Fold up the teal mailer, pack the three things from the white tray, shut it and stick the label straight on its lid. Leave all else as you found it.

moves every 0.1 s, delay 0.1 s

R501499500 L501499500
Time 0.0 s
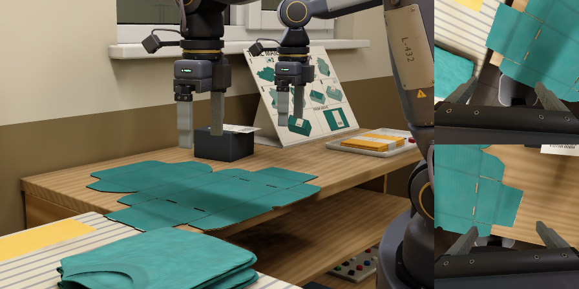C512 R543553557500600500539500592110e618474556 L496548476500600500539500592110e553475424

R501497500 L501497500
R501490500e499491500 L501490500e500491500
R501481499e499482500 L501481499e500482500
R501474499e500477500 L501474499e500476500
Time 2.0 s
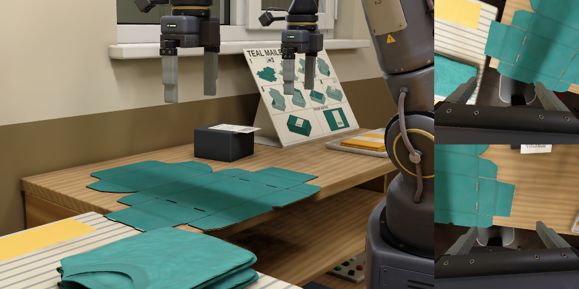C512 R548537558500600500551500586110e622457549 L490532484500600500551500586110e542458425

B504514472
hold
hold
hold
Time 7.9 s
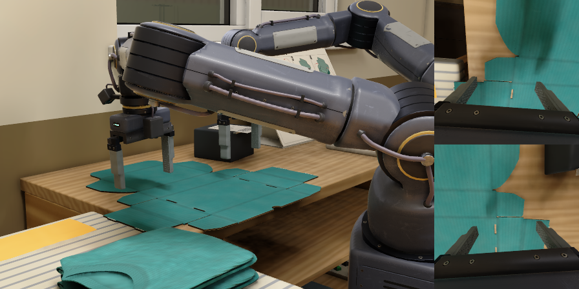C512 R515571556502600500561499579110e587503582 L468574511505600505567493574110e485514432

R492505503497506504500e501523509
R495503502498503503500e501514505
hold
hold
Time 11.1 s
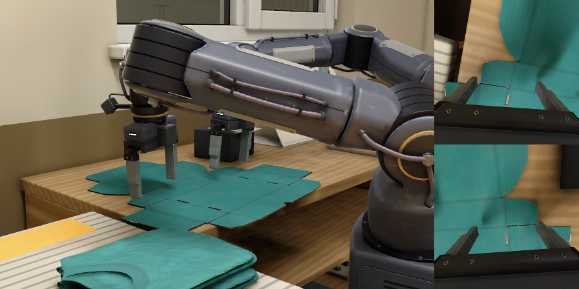C512 R509577554488599503556505583110e587514586 L472578512504600505540494591110e485513431

R508502439521501524500e476476476 L478495518495448498500e503500531
R506504457513500517500 L477497518495447498500e503503533
R503502482505500507500 L477499518495447498500e505503534
L477501519495447499500e506506536
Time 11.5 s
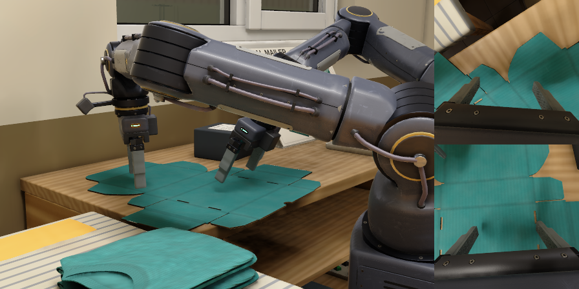C512 R512577534461588526556500583110e581504578 L462576519506600502468500595100e486513443

R501500501 L478502519495447500500e507510538
L478505518495447500500
L479506517495449500500
L486504511497466501500
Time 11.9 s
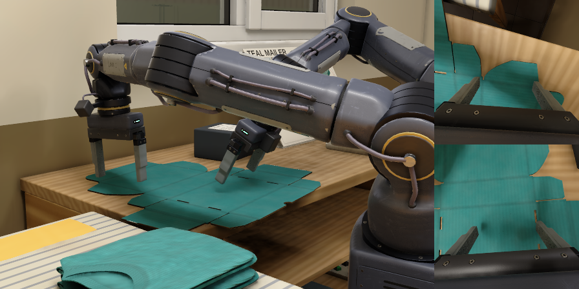C512 R512577534462589526556500583110e580504578 L453578527507600499412507546100e489517459

L495501504499486501500
hold
hold
R500505499 L500506499
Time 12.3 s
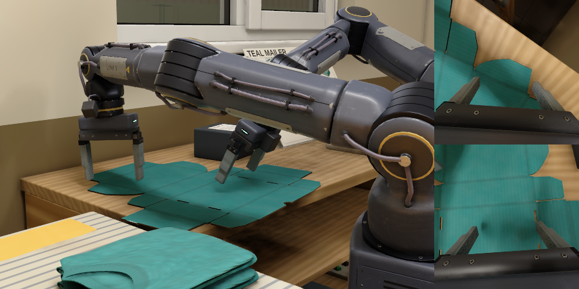C512 R512577534462589526556500583110e580504578 L450579529507600498404507527100e492520466

R500511498500501501500 L499512499500501500500
R500513498 L500514499
R500511499 L502511499
R500509500501500499500 L503505498
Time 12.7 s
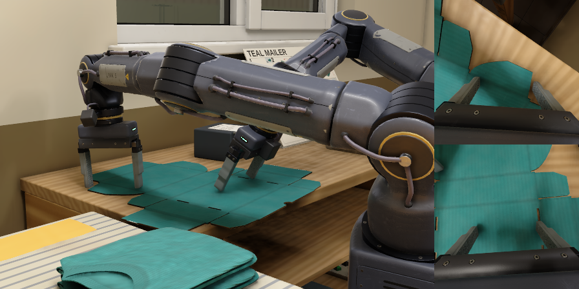C512 R511582533461588526557500582110e579506578 L450583529507600498404507527100e492522466

R499509500501501499500 L505505498
R498509501501502499500 L508504497
R498509502501503499500 L511504496
L509501497
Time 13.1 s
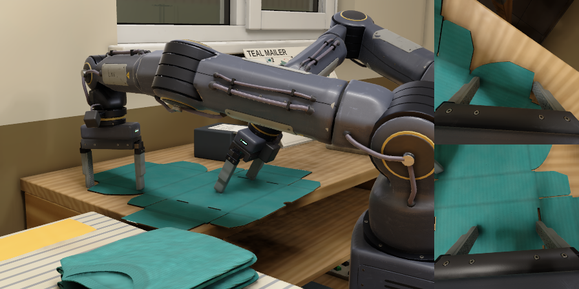C512 R511582533461588528558500582110e578506577 L451583529505600499404505528101e491520464

R498509502501503498500 L508496497
L509488497499501498500
R498509503501503499500 L510481496e500492495
L512476495500502498500e499491492
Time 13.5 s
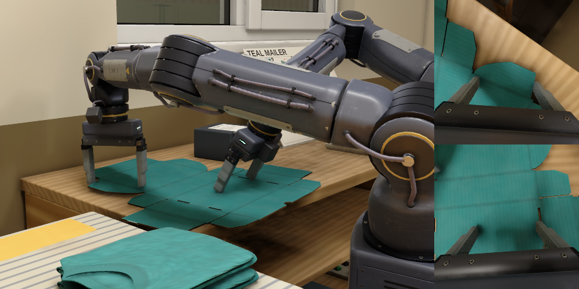C512 R511582533462588527558500581109e577506577 L451580528504600499404504528102e490518462

L513474494502503497500
L515473491504505496500
R499509503 L518473488505506494500
L520475486506507493500
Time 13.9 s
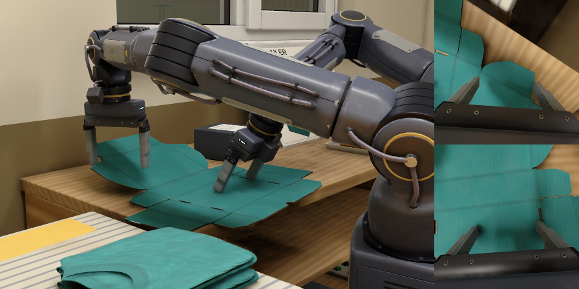C512 R511582533462588527559500581110e577506577 L454570525505600504405503532100e490513456

L516476484508507495460
R500509503501500499500 L516479483509508496460
R500509502501499499500 L517484483509509497460
R501509502 L512502486513513496500e493509463
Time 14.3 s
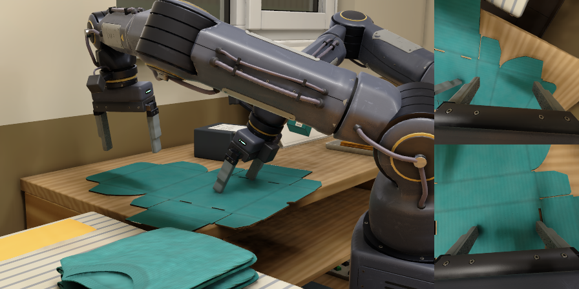C512 R511582533462588528558500581110e577506577 L462561519512598514410505542100e489507442

L505517491516516496500e491523465
L500517494512511497460e493521477
L500506499505504499460
L501500501501501500460
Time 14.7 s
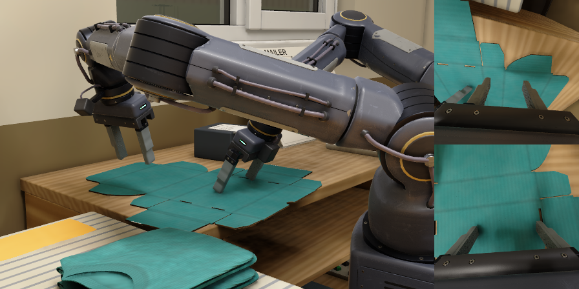C512 R511582533462588528558500581110e577506577 L463565515520594528418500557060e486512429

L501500500500500500460
L501499500500500500460
L500499500500499500460
L500499500500500500470
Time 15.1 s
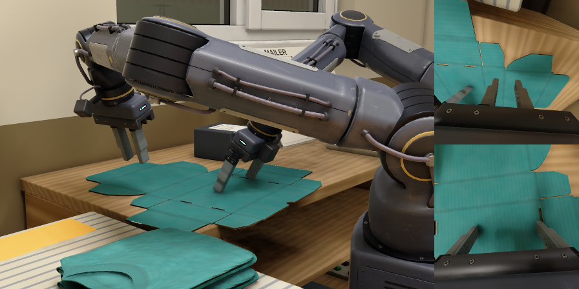C512 R511582533461588528558500581110e577506577 L464565515520594528418500558023e486512428

hold
hold
hold
hold
R500510502501498498500 L496503505496497501540
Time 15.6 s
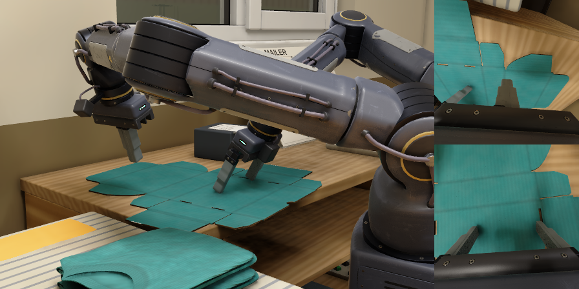C512 R511582533461588528558500581110e577506577 L464565515520594528418500558000e486512428

R500511502 L491506510493494501540
R500512502 L489507513491492501540
R501512502501498499500 L488508511491492502540
L488509511491492502540
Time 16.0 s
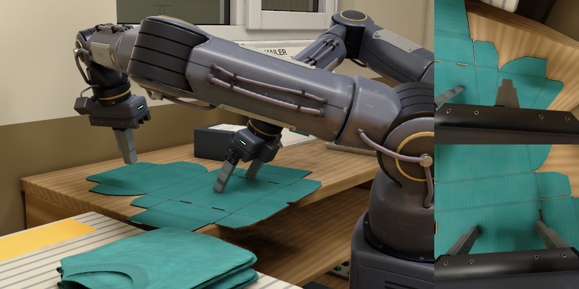C512 R511582533461588527558500582110e577506577 L460568519517596521414504550003e486512436

L488509511492492502540
L489509511492492502540
L490510510492493503540
L491511510492493503540
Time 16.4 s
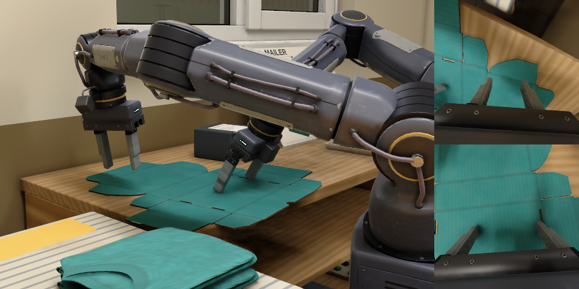C512 R511582533461588528557500582110e577506577 L455572524513599511408507540061e487514449

L491512509492492503532
L493514506492492503500
L495516505493493503500
L497516503496495502500
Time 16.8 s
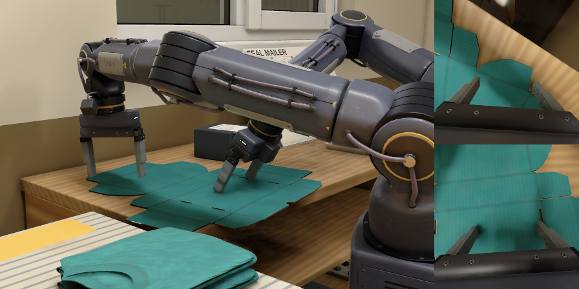C512 R511582533461588528557500582110e577506577 L451577527508600500404507529100e490517461

L499515501
L500513499
L501510499e497507497
L503506499e497505496
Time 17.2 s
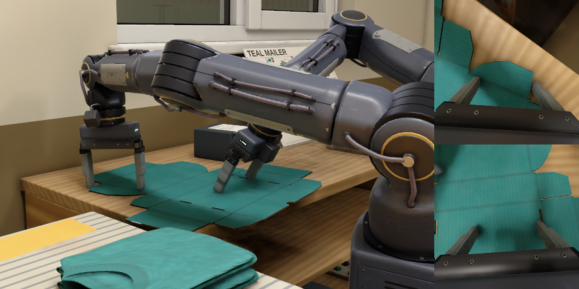C512 R511582533461588528557500582110e577506577 L451583528507600499403507525100e491520464

L506506498
R500512503500500497500 L509505498
R499512503500501497500 L511504497
L510501497
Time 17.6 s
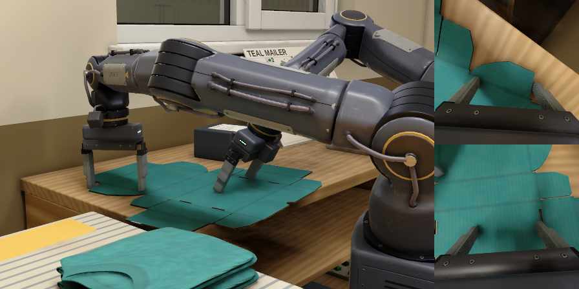C512 R511582533461588527557500582110e577506577 L452583527504600499403504525101e490520461

R499512503501501499500 L509497497
L510489497499501497500
L511482497
L512477496500503498500
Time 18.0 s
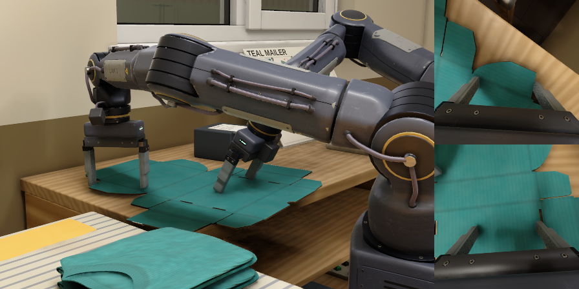C512 R511582533462588527557500582109e577506577 L452581527503600499403504525102e490518459

L514475494502504497500
L517473491504505495500
L519476490505506494500e496491477
L516485492503505494500
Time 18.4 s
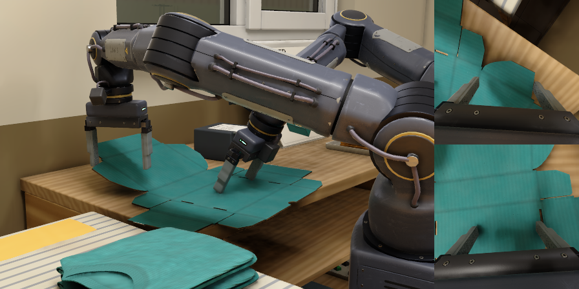C512 R511582533461588527557500582109e577506577 L455570524504600504404502529102e490511454

hold
hold
hold
L513494494502504495500
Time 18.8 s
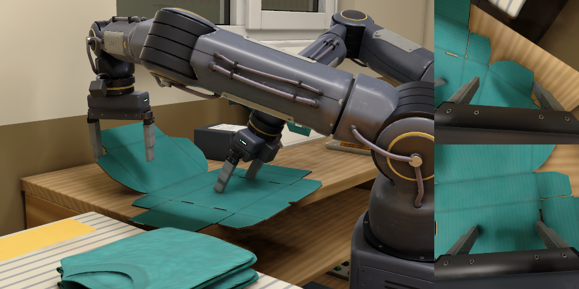C512 R511582533461588527557500582109e578506577 L456567523505600507405503531102e489510449

L519485488506507494460
L524483483507510494460
L525489482508511494460
L519506484511514494500
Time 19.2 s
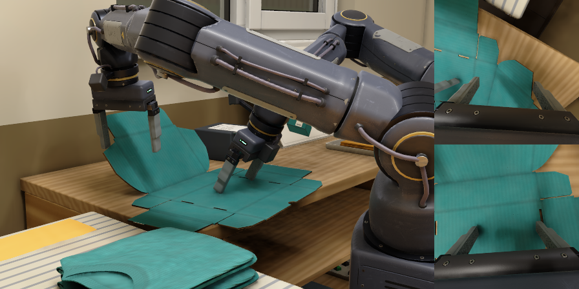C512 R511582533461588527557500582109e578506577 L461560518509598516408502540102e488506440

L514523487513517493460
L512529490507513493460
L514531492499508492460
R500500501500500500500 L499501501499500500509
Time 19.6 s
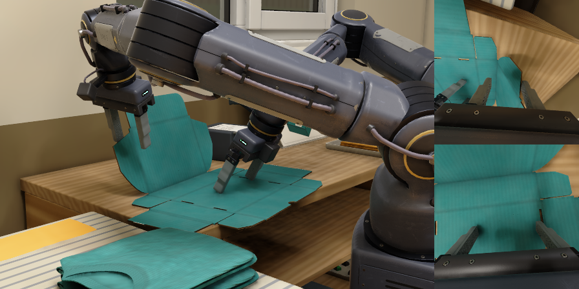C512 R511582533461588527557500582109e577506577 L463560514513593533416493553046e488507424

hold
hold
R501501500
hold
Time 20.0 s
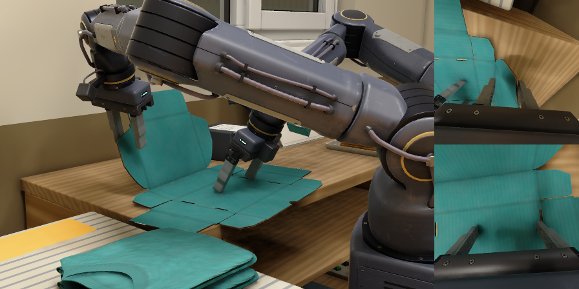C512 R511582533461588527557500582110e578506577 L461558516511593536415490551049e488506424

hold
hold
R500503500 L506501497498500498475
R500505500 L511501493496501496500
R500506500 L514502492495502494500
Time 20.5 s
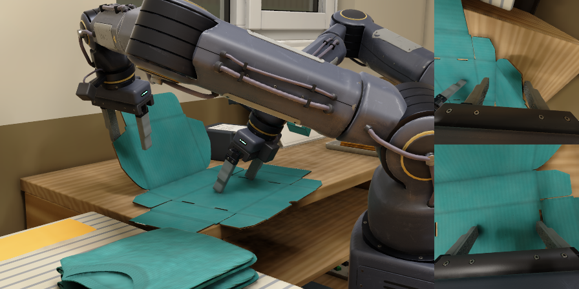C512 R511582533461588527557500582110e578506577 L462558516512593534415492552065e488506425

L513503492496502494500e498505501
L509503495497501496500
hold
hold
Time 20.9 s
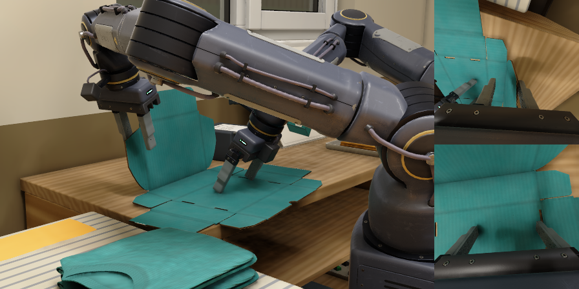C512 R511582533461588527557500582110e578506577 L466558513519594529415500553040e488506425

L500500500500500500476
hold
hold
hold
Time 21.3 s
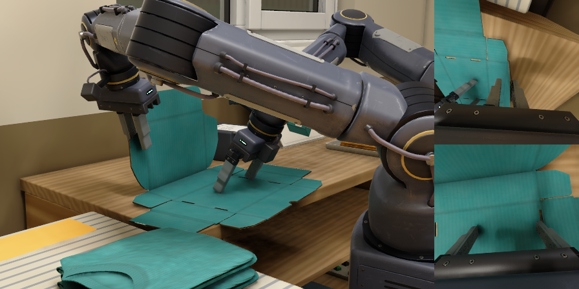C512 R511582533461588527557500582110e578506577 L466558513519594529415501553017e488506425

hold
L501506499
L501513499
L501517500
L502516500
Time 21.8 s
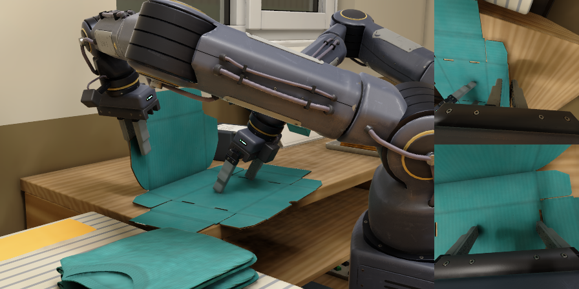C512 R511582533461588527557500582110e578506577 L466562513519594529415501553017e488507425

L502510500
hold
hold
L500500500500500500483
hold
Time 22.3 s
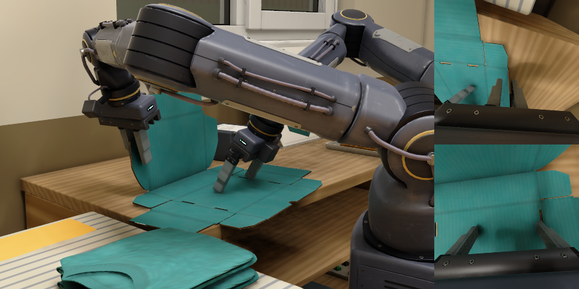C512 R511582533461588527557500582110e578506577 L466565513519594529415501553017e487509424

hold
hold
hold
hold
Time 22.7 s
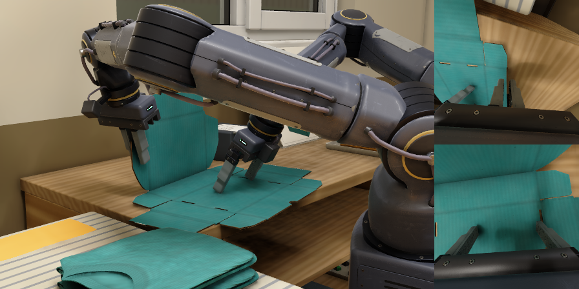C512 R511582533461588527557500582110e578506577 L466565513519594529415501553003e487509425

R500505500
R500501500
R500497500
R500496500
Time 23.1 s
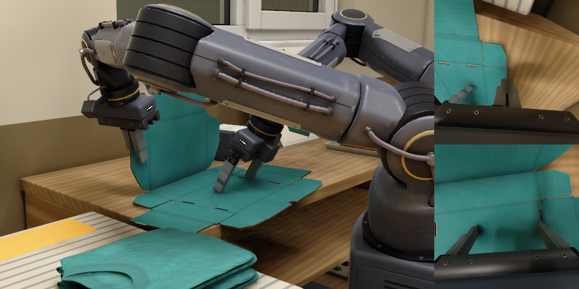C512 R511582533461588527557500582110e578505577 L466565513519594529415500553002e487509424

L502499499
R501498500
hold
hold
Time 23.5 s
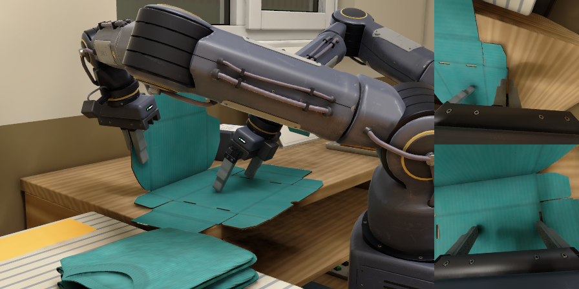C512 R510581533461588527557500582110e578505577 L466565513519594528415501553002e487509424

hold
hold
R501500501
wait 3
R506499498500498500500
R511499497500495500500
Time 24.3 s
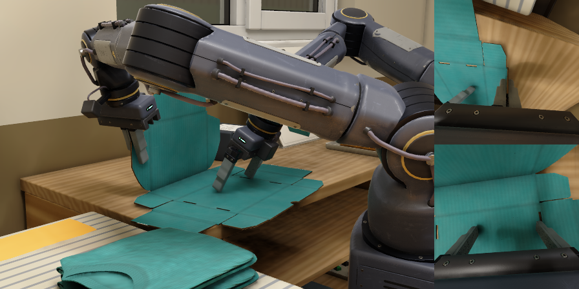C512 R511581533461588527557500582110e578505577 L466565513520594528415501553002e487509424

R509502498
R504507499 L502497500
R500509500 L504487498501500502500e502495496
R500509501 L507476495e505488492
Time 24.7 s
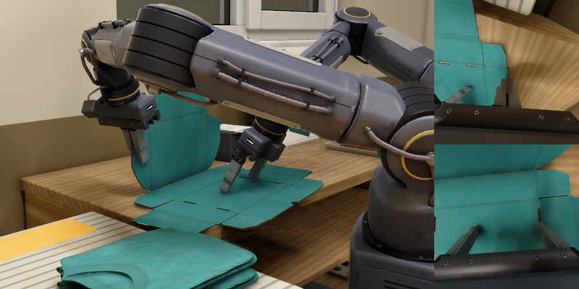C512 R513582533460588525553500585110e580504578 L466565513519594528415501553002e487509424

R500510501e497510503 L512471492e507484489
L517471489e508483488
L520475487e510484484
L523481485e510485482
